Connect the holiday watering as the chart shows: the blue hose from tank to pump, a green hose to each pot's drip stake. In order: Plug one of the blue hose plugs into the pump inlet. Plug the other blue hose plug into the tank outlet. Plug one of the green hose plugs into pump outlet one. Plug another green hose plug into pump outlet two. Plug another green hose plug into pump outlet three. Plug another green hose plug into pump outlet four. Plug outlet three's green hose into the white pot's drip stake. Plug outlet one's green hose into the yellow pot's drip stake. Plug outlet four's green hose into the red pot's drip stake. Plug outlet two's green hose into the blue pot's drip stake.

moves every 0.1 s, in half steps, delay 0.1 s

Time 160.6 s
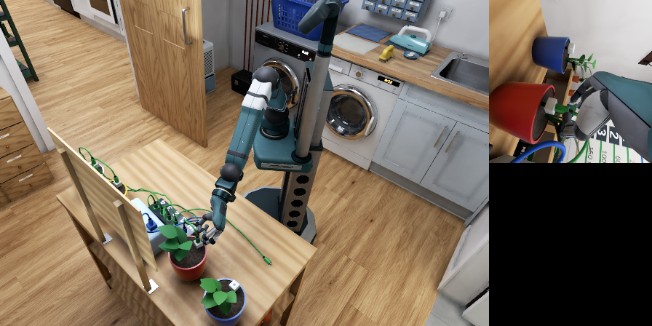C544 R475722397427556460539485409014t517527607i517567608m507543575e526644510

R566458523495506467500
R556470514496508463500
R548480507495510461500
R544486504495512461500
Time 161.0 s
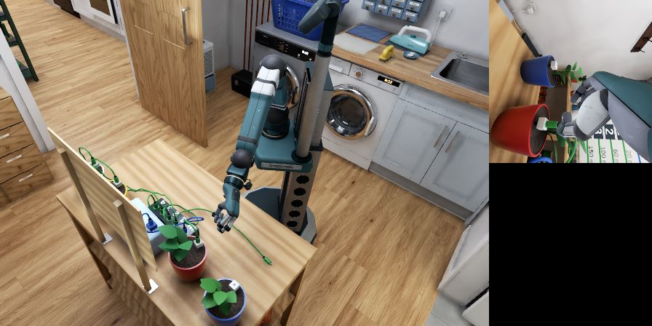C544 R488714401441570460529473408013t517527606i517567608m507543575e532637519

R542490506494512463500
R540496505496512463500
R539504503496512463500
R535510502496514463500
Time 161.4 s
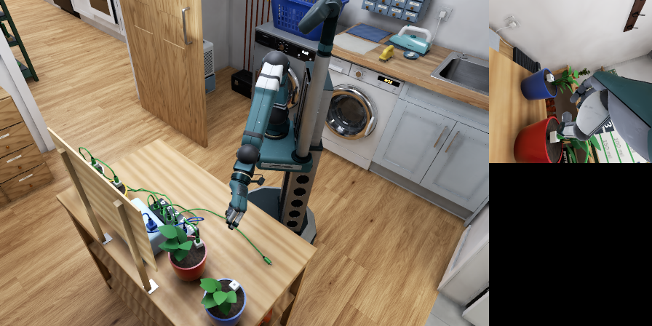C544 R497713403458583462512464408013t517527606i517567608m507543575e534635522

R532514503496516463500
R530518504498516464500
R530524504498516464500
R528528504497516466500
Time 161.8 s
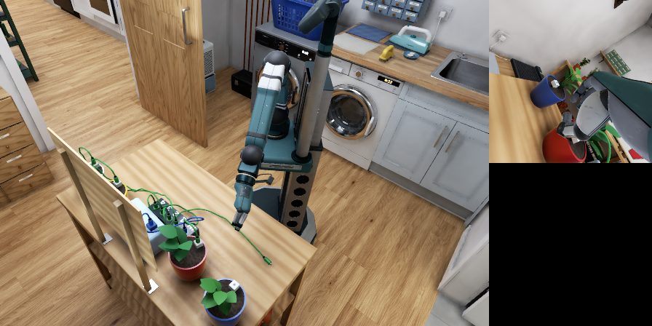C544 R505717403478590464491461408013t517527606i517567608m507543575e535635523

R526530503497518466500
R524532503498518464500
R524536503498518464500
R524538503497518466500
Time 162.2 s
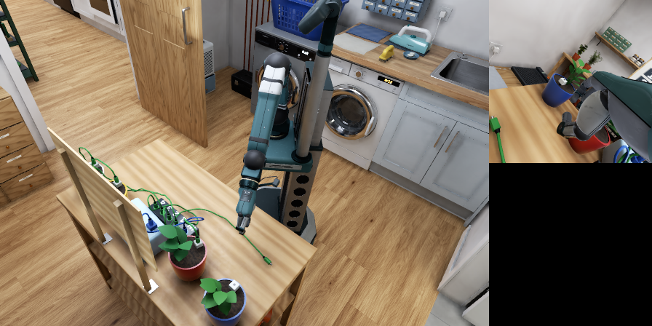C544 R511724404497593464469465412013t517527606i517567608m507543575e536636521

R524540505499518466500
R524542505499520466500
R524542505499520466500
R522542504499520466500
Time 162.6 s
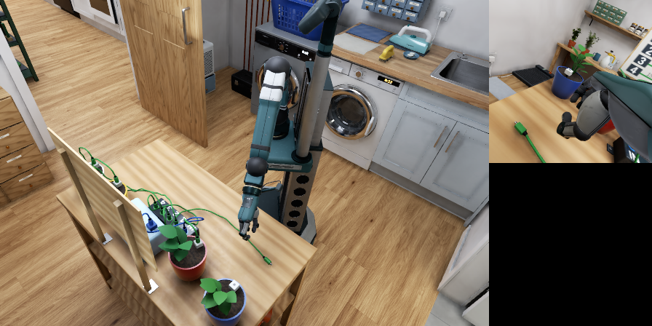C544 R517733405515591462449474418013t517527606i517567608m507543575e536637517

R522544504499520466500
R524544503499520466500
R525548501501520469500
R524552496500518471500
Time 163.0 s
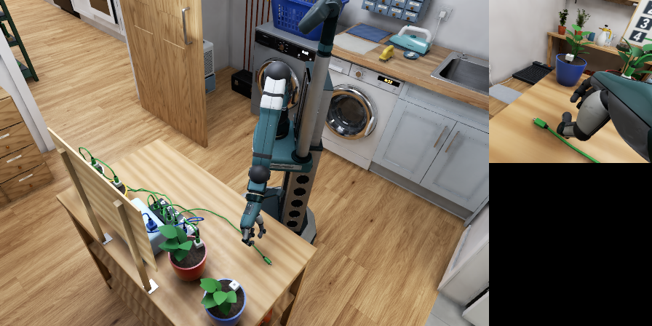C544 R521741405529586458434487426013t517527606i517567608m507543575e536640513

R523552492500514477500
R518546488500508485500
R513532491500504492500
R505514497
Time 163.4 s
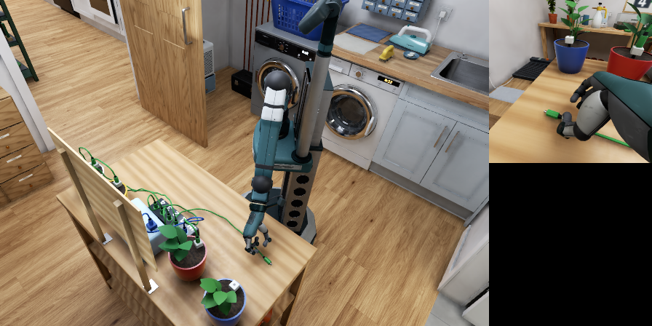C544 R527752403539580455425500434013t517527606i517567608m507543575e536645506

hold
hold
hold
R506512493500498500500
R512522487
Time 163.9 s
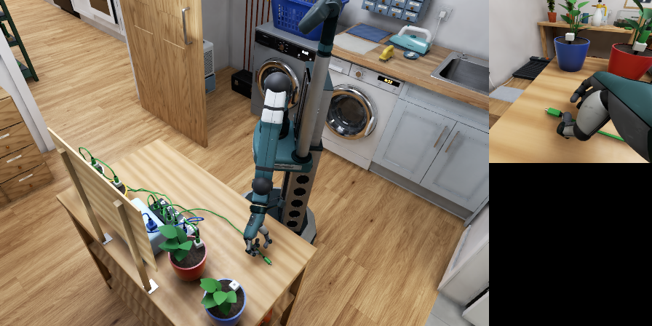C544 R527753403540580455425500434013t517527606i517567608m507543575e536646504

R515528484500496500500
R515528485
R512524487500498500500
R510518488500498500500t501505500i501495500
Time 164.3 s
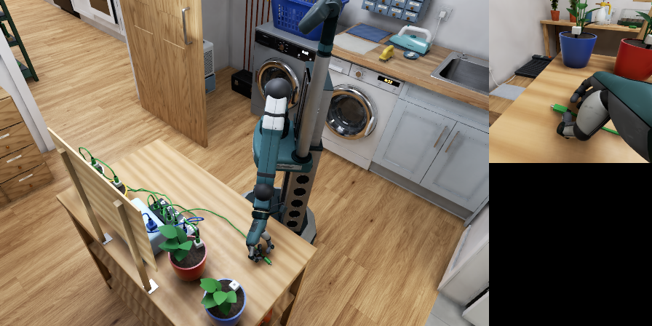C544 R530758400541580456426500433013t517527606i517567608m507543575e536650500

R509514492
R505508495t500504500i500495500
Ri500495500
Rt500501500i501495500
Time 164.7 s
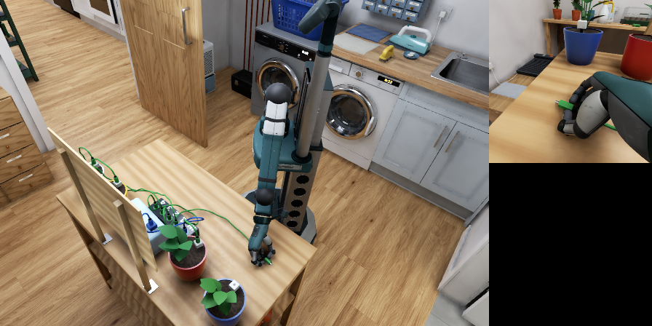C544 R532762398541580456427500432007t518531607i518563608m507543575e537653497

R502502501500500500500t500502500i501495500
Rt500499500i500499500
R500498500t500503498i500496498m500500498
R498476501500496506500t500507497i501493496m500500497
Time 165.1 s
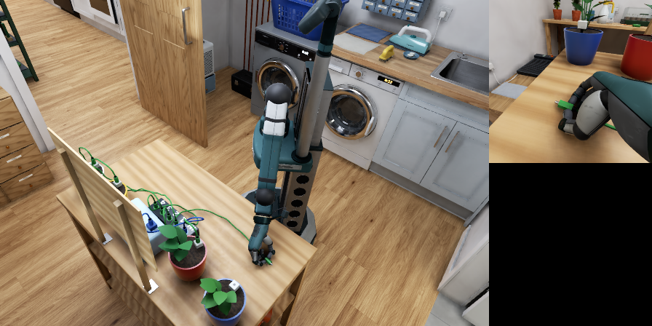C544 R532762398541580456427500432004t518532607i519559609m507543575e537653497

R496448501499492512500t501508497i502492496m500500497
R493432496499486518500t500504499i501495498m500500497
R490434491501480525500m500500497
R488442484502478530500m500500497
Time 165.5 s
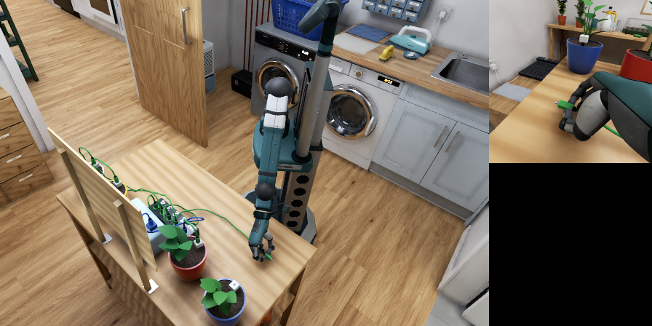C544 R531753398537583458432494427003t518533606i519558608m507543571e537648502

R488450482502478530500m500500497
R491456481502478530500m500500497
R491458481501476532500
R491458481499478531500m500500497
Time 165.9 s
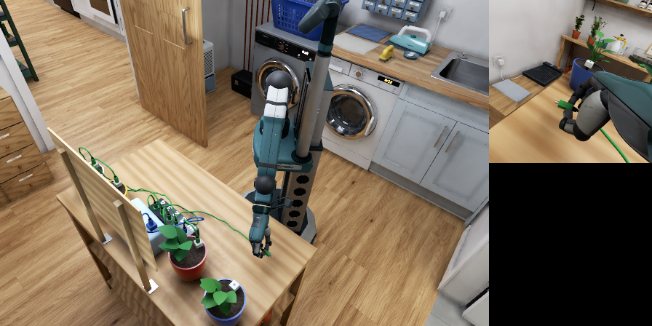C544 R528743395526589464445483418003t517533607i519558608m507543568e537645506

R491458481500478529500
R490460483500478529500
R490460483500478529500m500501499
R490460483500478529500
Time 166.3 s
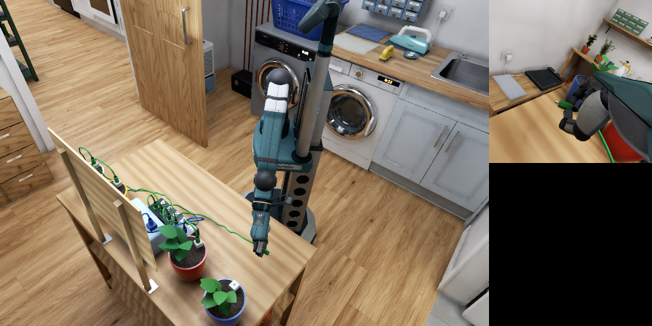C544 R525734391509594468467472410003t518533607i518558608m507543565e538644507

R491462481501478532500
R491464481501478532500
R491464481499480531500
R489466480500480529500
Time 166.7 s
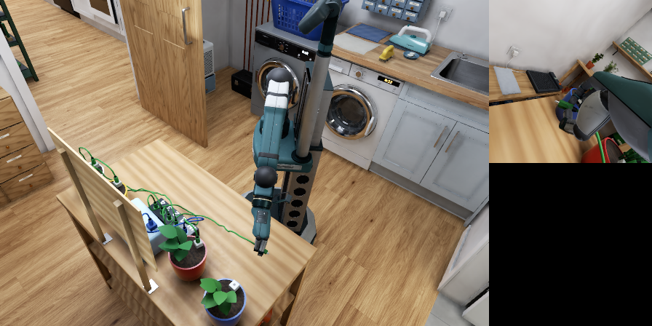C544 R522725387492595469489468406003t518533607i518558608m507544564e538643508

R489466480501480532500
R487470480501480532500
R488472478501480532500
R488474478501480532500
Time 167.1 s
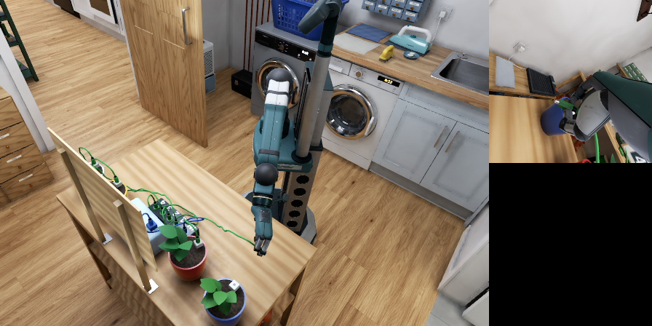C544 R520719383478592467508468406003t518533607i518558608m507544564e538644507

R486476477499480531500m500501499
R484480477499482531500
R482484474501482532500
R481488472501482534500
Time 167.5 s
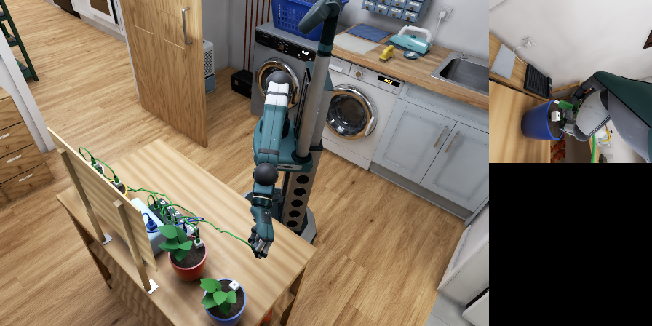C544 R516713377460584463531474408004t518533607i518558608m507545563e537646505

R480492469501482534500
R478500467501482534500t501505497i501494497
R476504466501484534500t500506497
R474508466501484534500t500507496i501493496
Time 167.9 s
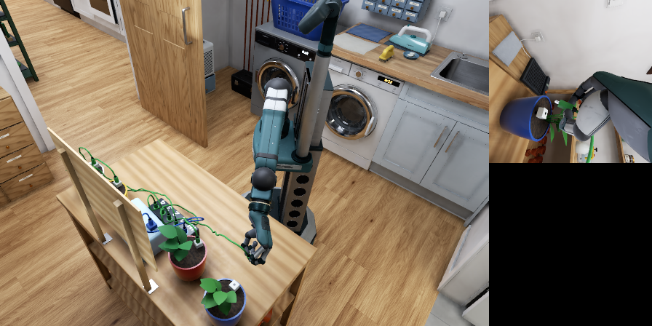C544 R512711371448574458546483413004t518533607i518558608m507545563e536650500

R474512466501484532500i501492496
R474520468502486530500t501508496i502491495
R475528472501488525500t501506497i502492496
R477534477501492519500i501493496
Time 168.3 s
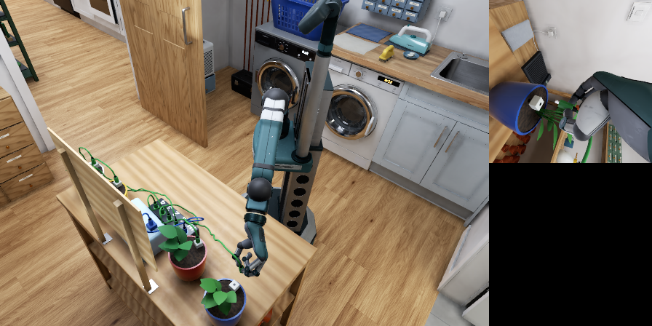C544 R506713363437561452559497419003t518533606i518558608m507545563e534657494

R484532485501496513500t500505498i501494497m500500499
R490520493498498506500t499503498i500496498
hold
Ri501495498m500500501
